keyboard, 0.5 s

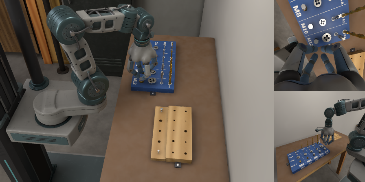R 7 882 976, 0 100 1, 36 1 -93, 20, tips 0 -19 157, 19 0 157, 0 20 158, -19 0 157. Base. Camera 980, -1 71 70, 100 2 0

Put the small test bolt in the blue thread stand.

> d47 f17 s103 q13 x1
